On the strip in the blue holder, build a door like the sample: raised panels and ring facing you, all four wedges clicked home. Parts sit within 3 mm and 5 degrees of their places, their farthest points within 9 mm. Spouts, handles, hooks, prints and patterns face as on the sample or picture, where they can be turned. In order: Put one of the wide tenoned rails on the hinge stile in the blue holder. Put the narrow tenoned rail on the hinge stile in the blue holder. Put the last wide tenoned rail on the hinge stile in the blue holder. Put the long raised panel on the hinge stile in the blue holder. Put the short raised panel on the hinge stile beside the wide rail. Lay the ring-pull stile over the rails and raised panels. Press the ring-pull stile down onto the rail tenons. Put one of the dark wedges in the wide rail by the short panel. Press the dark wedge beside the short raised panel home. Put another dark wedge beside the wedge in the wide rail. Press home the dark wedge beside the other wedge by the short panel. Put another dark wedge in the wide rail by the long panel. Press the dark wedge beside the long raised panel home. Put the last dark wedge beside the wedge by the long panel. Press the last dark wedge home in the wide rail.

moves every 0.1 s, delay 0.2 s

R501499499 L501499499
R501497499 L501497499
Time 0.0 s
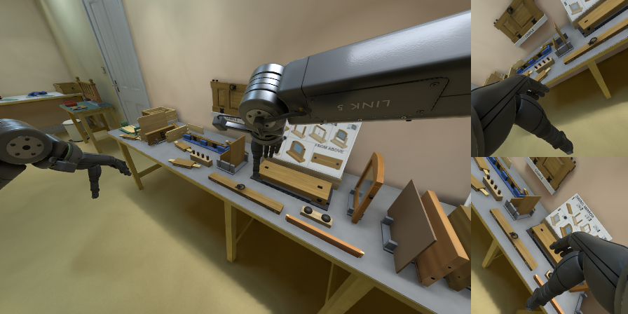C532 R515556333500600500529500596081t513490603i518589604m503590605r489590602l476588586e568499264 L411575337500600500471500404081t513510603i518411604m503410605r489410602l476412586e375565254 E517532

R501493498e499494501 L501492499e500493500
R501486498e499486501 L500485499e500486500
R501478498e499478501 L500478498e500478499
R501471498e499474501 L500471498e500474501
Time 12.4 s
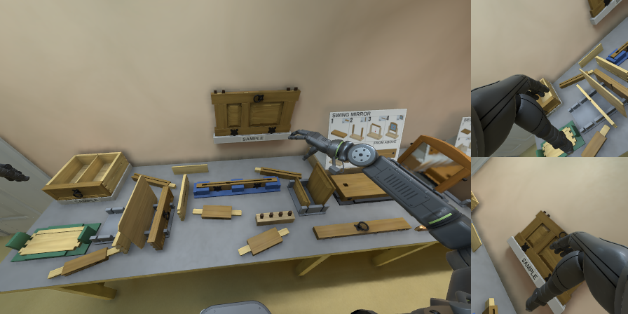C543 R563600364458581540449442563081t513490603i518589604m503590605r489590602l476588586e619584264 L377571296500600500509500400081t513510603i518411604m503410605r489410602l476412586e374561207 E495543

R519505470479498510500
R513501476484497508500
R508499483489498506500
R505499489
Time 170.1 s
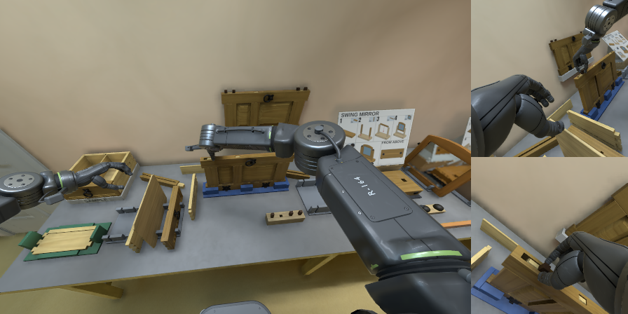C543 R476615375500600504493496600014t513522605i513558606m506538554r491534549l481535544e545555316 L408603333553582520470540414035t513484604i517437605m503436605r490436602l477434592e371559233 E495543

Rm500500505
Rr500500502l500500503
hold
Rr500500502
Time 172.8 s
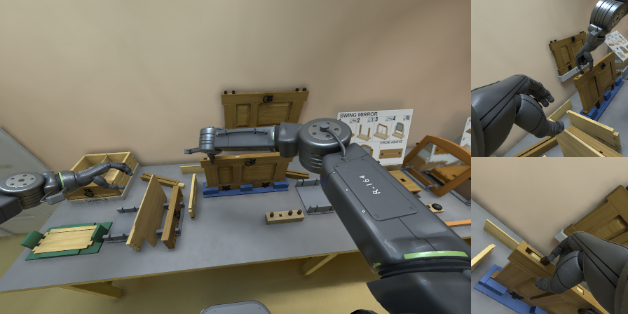C543 R476614371499600507494493600020t513517605i513562604m506536562r491534555l482533550e547554318 L407604334553582520470541414035t513484604i517437605m503436605r490436602l477434592e371560235 E495543

hold
hold
hold
R501503499
R504490497t500503500i500497501
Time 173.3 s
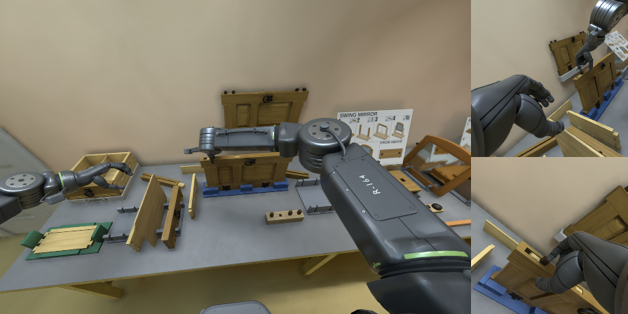C543 R476613372498600507494493600020t513517605i513562605m506536562r491534555l482533550e546554318 L407603334553582520470541414035t513484604i517437605m503436605r490436602l477434592e371560235 E495543

R516491491i500496500
R531498482497499499500t500509499i500491498m500500498r500500499l501500499
R545510472t501511498i501489497m500500497r500500498l501500498e546496498
R552522467t500501500i500499500m499500500r500500501l501500500
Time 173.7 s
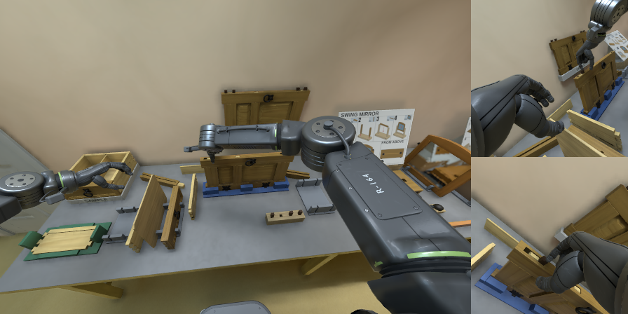C543 R479612368500600503493497600016t513520604i513559606m506536562r491534555l482533550e553551316 L408604333553582520470540413035t513484604i517437605m503436605r490436602l477434592e372559232 E495543

R554529468499499500500l500500501
R554533469498499500500m500500502
R554534470
R554534469e546511485
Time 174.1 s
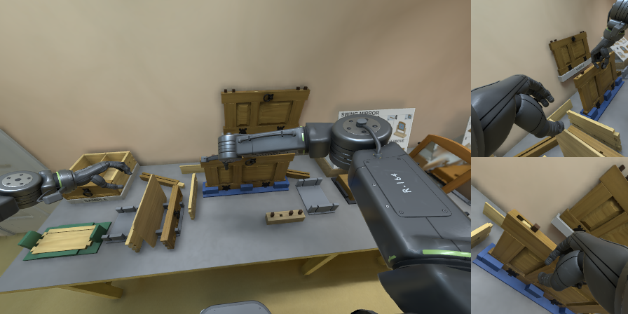C543 R495618359500600503492497600011t513523604i513556605m505536562r491534555l482533550e570553315 L408602333553582520470541414035t513484604i517437605m503436605r490436602l477434592e371559233 E495543

R554533468e545512482
R554533467499499500500e544512479
R553533468
R553533468
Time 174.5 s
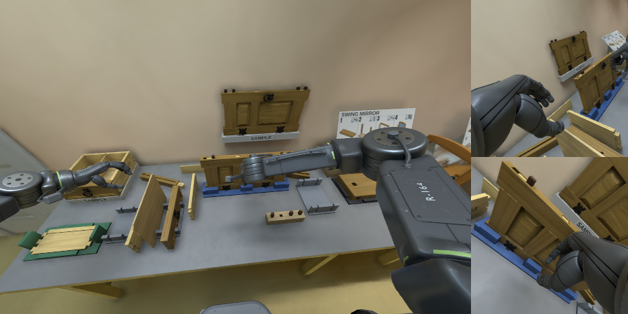C543 R513630349500600502492498600012t513522604i513557606m505536562r491534556l482533550e587557308 L407603333553582520470540414035t513484604i517437605m503436605r490436602l477434592e371559233 E495543

R553533469499499500500
R551534470
R540538476e525515477
R527540484
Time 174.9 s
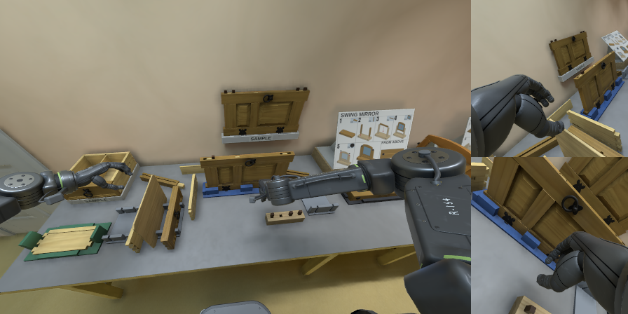C543 R529640340499600501491499600012t513522604i513557606m505536562r491534556l482533550e598562301 L407604333553582520470540414035t513484604i517437605m503436605r490436602l477434592e371559233 E495543

R514530491499500499500
R506516496
hold
hold
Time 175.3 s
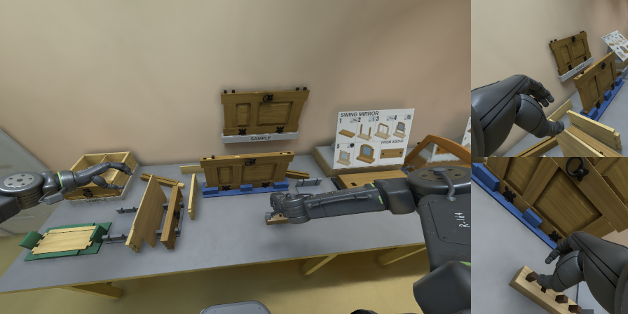C543 R540653333500600500490500600012t513522604i513557606m505536562r491534556l482533550e604568295 L407603333553582520470540414035t513484604i517437605m503436605r490436602l477434592e371559233 E495543

hold
hold
hold
R500500500
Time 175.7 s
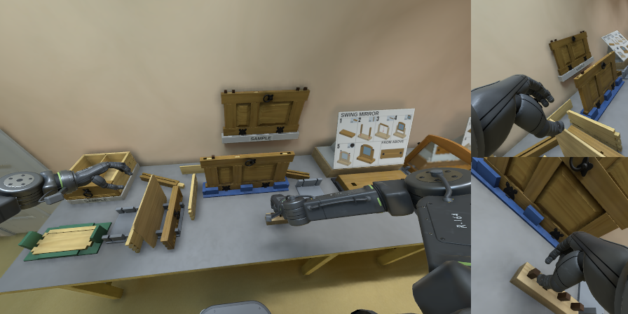C543 R540654333500600500490500600012t513522604i513557606m505536562r491534556l482533550e604568295 L407603333553582520470540414035t513484604i517437605m503436605r490436602l477434592e371559233 E495543

R499500500
hold
R500500500
hold
hold
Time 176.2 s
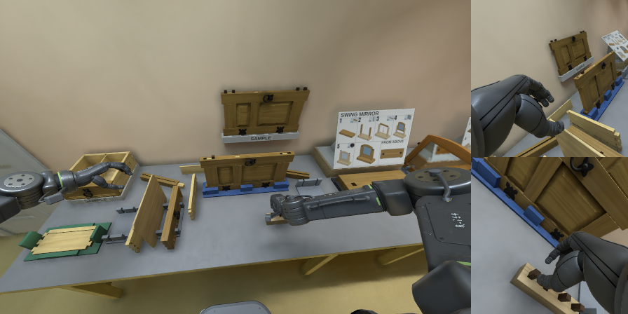C543 R540654334500600500490500600012t513522604i513557606m505536562r491534556l482533550e604568295 L407603333553582520470540414035t513484604i517437605m503436605r490436602l477434592e371559233 E495543

hold
R501507499
R501514499t500503500i500497500
R501518499t500505499i500495499r500500499
R501518499t500502500i500497500r500499500
R501515499t500504500i500495500
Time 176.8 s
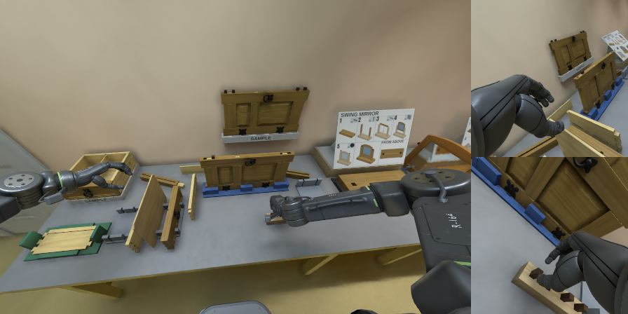C543 R540657334500600500490500600010t513523604i513555606m505536562r491534556l482533550e603569296 L407603333553582520470540414035t513484604i517437605m503436605r490436602l477434592e371559233 E495543

R500512499i500496500
Rt500503500i501494500
Rt500504500r500501500
Rt500504500
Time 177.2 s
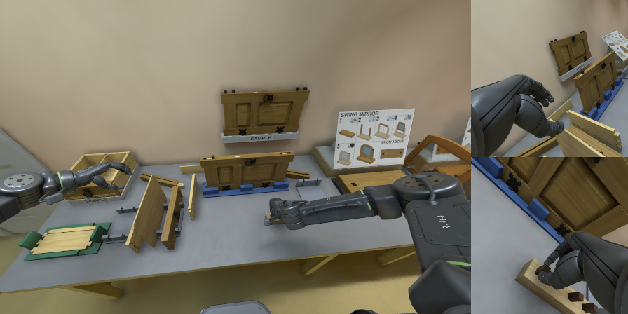C543 R540662334500600500490500600003t513527604i513549606m505536562r491533556l482533550e601573296 L407603333553582520470540414035t513484604i517437605m503436605r490436602l477434592e371559233 E495543

Rt500503499i500496498
Rt501506498i501491497m500500498r500500498l500500498
R501500499t501508497i501490496m500500497
Rt501509497r500500497l501500498
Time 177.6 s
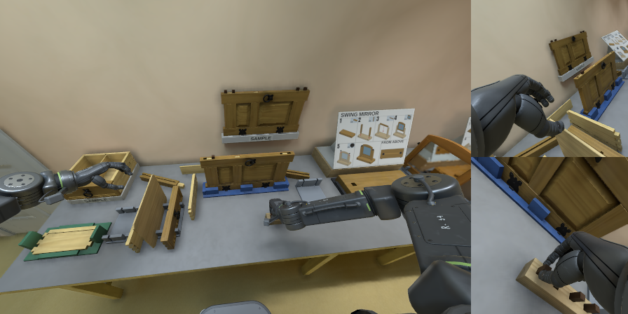C543 R540662334500600500490500600002t513528605i513548606m505536562r491534556l482533550e601573296 L407603333553582520470540414035t513484604i517437605m503436605r490436602l477434592e371559233 E495543

Rm500500497l501501498
Rm500500497r500500498
R501499499r500500498l500500498
R501495499
R501490499m500500497r500500498l500500498e502492501
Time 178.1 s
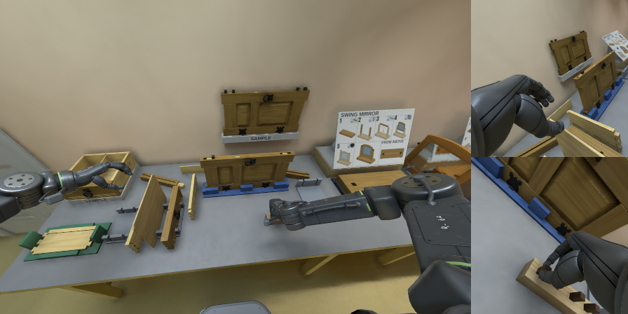C543 R540662334500600500490500600001t513529604i513547605m506537558r492534552l483534547e601573296 L407603333553582520470540414035t513484604i517437605m503436605r490436602l477434592e371559233 E495543

R501485499e503489501
R500482499500499500500r500500498l500501498
R500477499m500501498r500501498
R500472499
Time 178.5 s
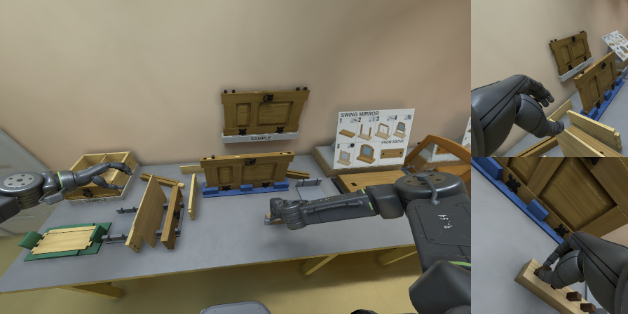C543 R540659333500600500490500600001t513529604i513547605m506537555r492534550l482534545e603570296 L407603333553582520470540414035t513484604i517437605m503436605r490436602l477434592e371559233 E495543

R500467499
R498464501e507479498
R489460506r500501499l500501499e500479504
R480457511e490478512
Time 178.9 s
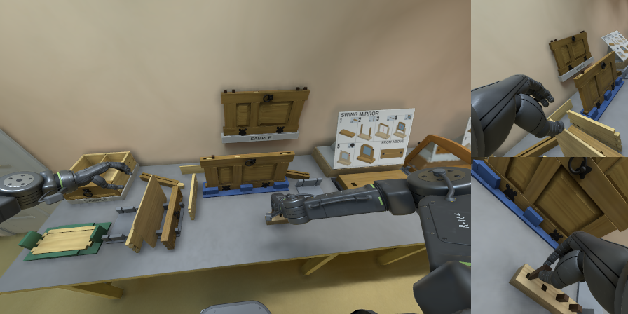C543 R540649333500600500489500599001t513529604i513547605m506538553r492535548l482534544e605565294 L407603333553582520470540414035t513484604i517437605m503436605r490436602l477434592e371559233 E495543

R469455517e481479519
R462455521e474477524
R458455523e468478526
R457455523e466477524
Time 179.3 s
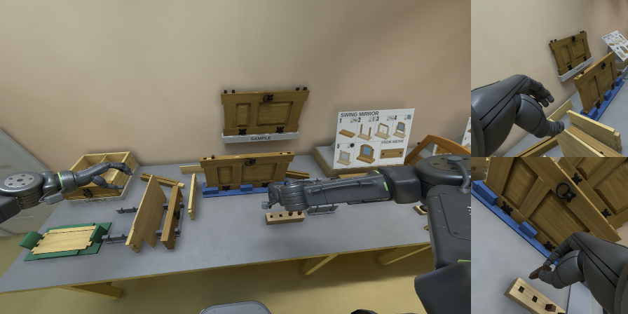C543 R532635338500600500489500599001t513529604i513547605m506538553r492536548l482535543e600558300 L407603333553582520470540414035t513484604i517437605m503436605r490436602l477434592e371559233 E495543

R457456523e465477522
R456457524501500501500e463476520
R455458525
R454461526
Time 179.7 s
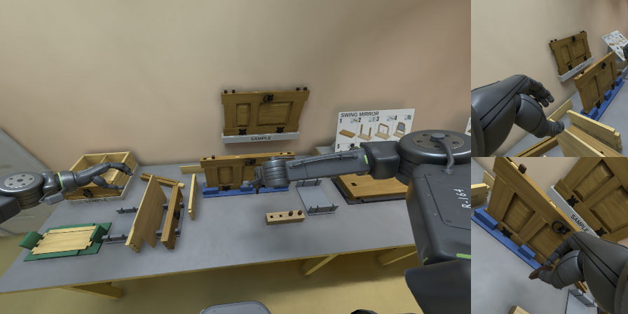C543 R519622345501600500489500599001t513529604i513547605m506538553r492536548l482535543e592552306 L407604333553582520470540414035t513484604i517437605m503436605r490436602l477434592e371559233 E495543

R452464526
R450468527
R448471528
R447475529e443493510
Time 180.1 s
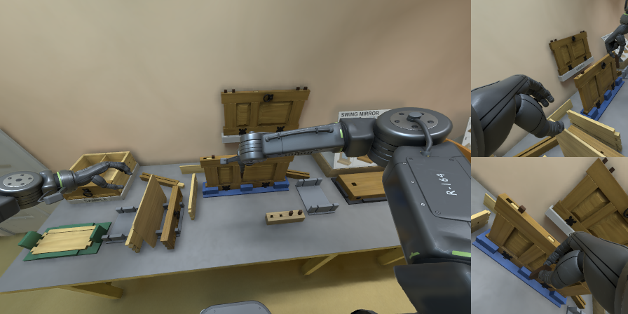C543 R501607355500600500490500599001t513529604i513547605m506538553r492536548l482535543e573544313 L407603333553582520470540414035t513484604i517437605m503436605r490436602l477434592e371559233 E495543

R447478530
R446480530
R446481530
R449484529
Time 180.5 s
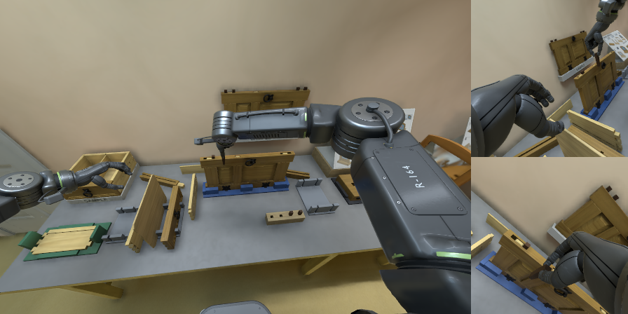C543 R485600364500600500490500599001t513529604i513547605m506538553r492536548l482535543e559542315 L408603333553582520470540414035t513484604i517437605m503436605r490436602l477434592e371559233 E495543

R465497520e451517496
R482510510e474524498
R496514503
hold
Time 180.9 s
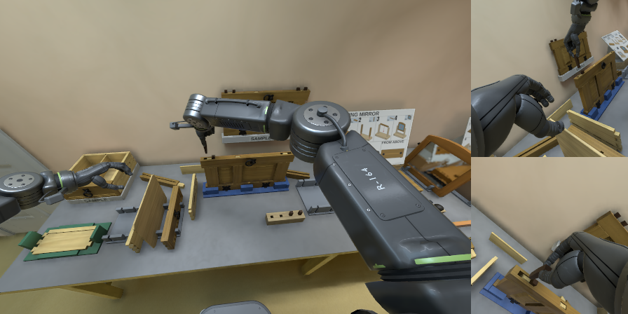C543 R467595374500600499489501599001t513529604i513547605m506538553r492536548l482535543e537547314 L408604333553582520470540414035t513484604i517437605m503436605r490436602l477434592e372559233 E495543

R503503499
hold
hold
hold
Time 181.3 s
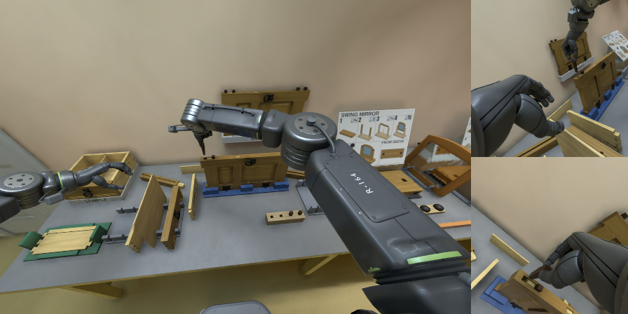C543 R466598375500600500489500599001t513529604i513547605m506538553r492536548l482535543e536549314 L408603332553582520470540414035t513484604i517437605m503436605r490436602l477434592e371559233 E495543

hold
hold
R503499499
R503499498
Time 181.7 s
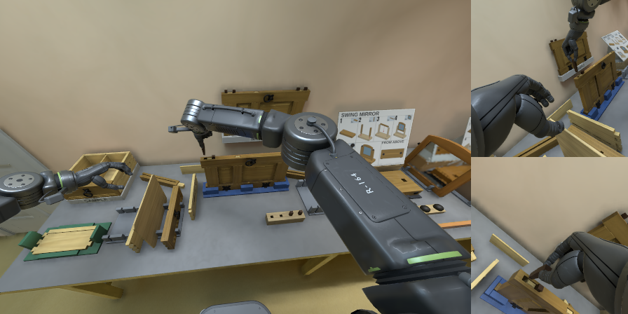C543 R466598375500600501489499599001t513529604i513547605m506538553r492536548l482535543e537549314 L408603333553582520470540414035t513484604i517437605m503436605r490436602l477434592e371559233 E495543

hold
hold
hold
R501506499500501500500
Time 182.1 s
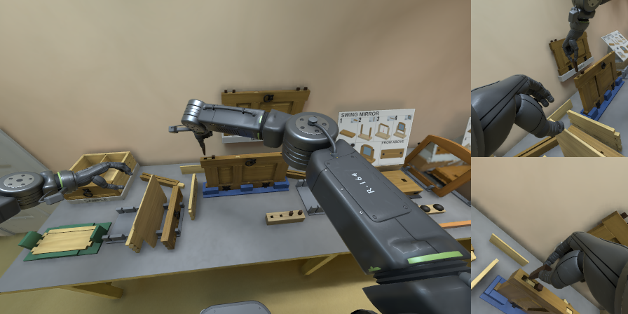C543 R467598374500600501489499599001t513529604i513547605m506538553r492536548l482535543e537549315 L408603333553582520470540414035t513484604i517437605m503436605r490436602l477434592e371559233 E495543

R501513498501502500500
R500514498
R501511498
R501507499
R501506499
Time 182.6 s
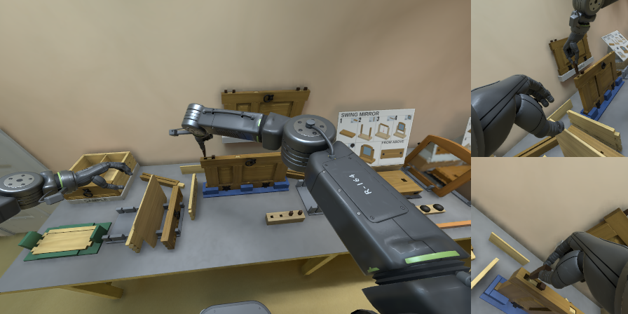C543 R467602374500600501491499600001t513529604i513547605m506538553r492536548l482535543e537551315 L408603333553582520470540414035t513484604i517437605m503436605r490436602l477434592e371559233 E495543

R501506499e498510500
R501506498e499512499
hold
R502502499
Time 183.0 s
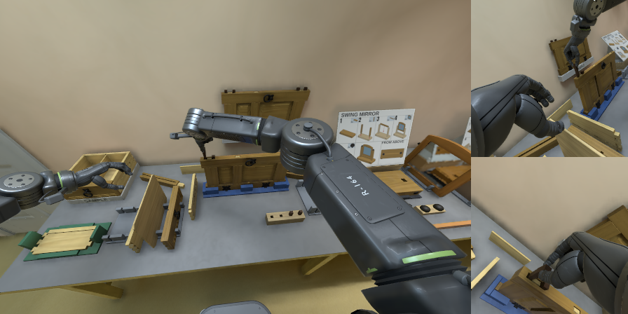C543 R466604374500600501491499600001t513529604i513547605m506538553r492536548l482535543e536554315 L408603333553582520470540414035t513484604i517437605m503436605r490436602l477434592e371559233 E495543

hold
hold
hold
R501504498
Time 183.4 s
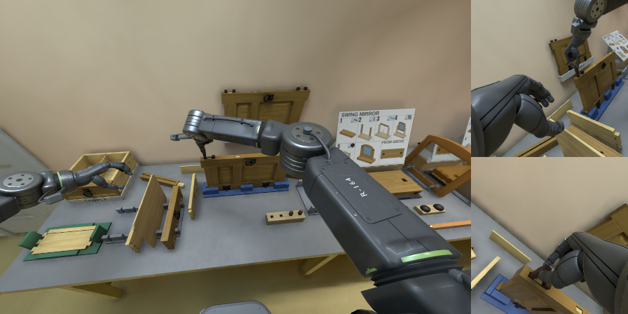C543 R466605374500600501491499600001t513529604i513547605m506538553r492536548l482535543e537555315 L408603333553582520470540414035t513484604i517437605m503436605r490436602l477434592e371559233 E495543

R501508498500501500500
R501512498
R501513499
R501513499
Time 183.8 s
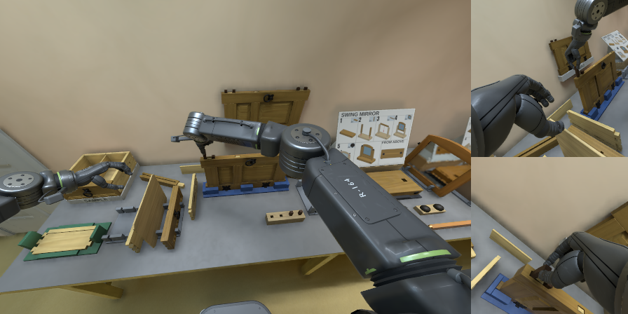C543 R466608374500600501492499600001t513529604i513547605m506538553r492536548l482535543e536556315 L408603333553582520470540414035t513484604i517437605m503436605r490436602l477434592e371559233 E495543

R501514499
R501514498
R502513498501501500500
R502509498
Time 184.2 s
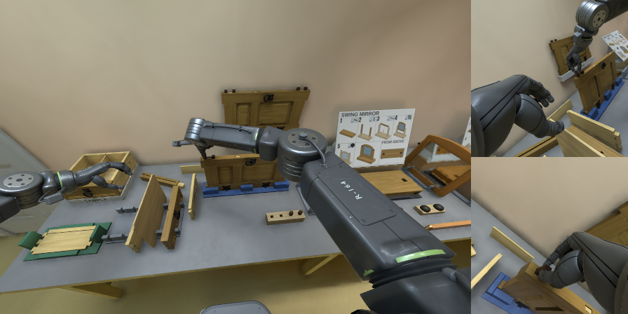C543 R466613374500600501492499600001t513529604i513547605m506538553r492536548l482535543e536559314 L408603333553582520470540414035t513484604i517437605m503436605r490436602l477434592e371559233 E495543

hold
hold
R501499499
hold
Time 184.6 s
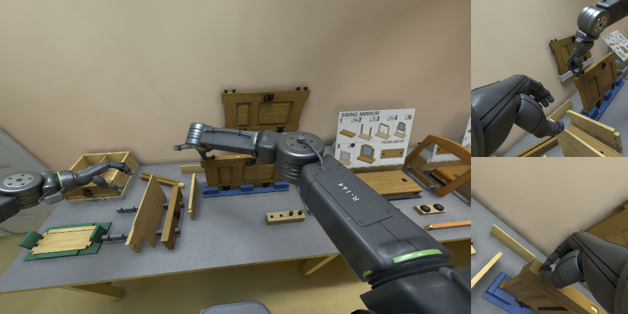C543 R466615374500600502493498600001t513529604i513547605m506538553r492536548l482535543e536561314 L408603333553582520470540414035t513484604i517437605m503436605r490436602l477434592e371559233 E495543

hold
Rt501505499i501496499
Rt501500500i500499500
Rt500499500i500501500
Rt500498500i500501500
Rt500498500i500502500
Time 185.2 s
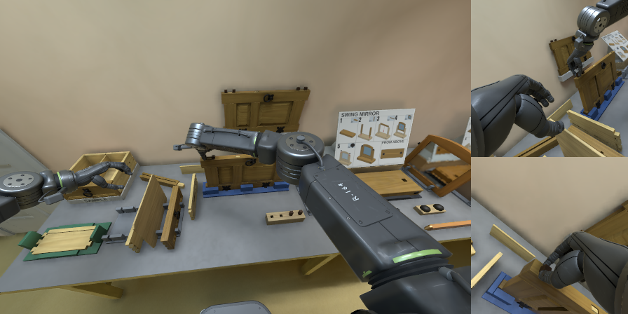C543 R466615374500600502493498600003t513528604i513548606m506538553r492536548l482535543e535561314 L408603333553582520470540414035t513484604i517437605m503436605r490436602l477434592e371559233 E495543

Rt500497500i500503500
Rt500492500i499510500m500499503r500500501l500498502
Rt500491500i499511500m500498504r500497503l500499502
Rm500499506r500499505l500498505
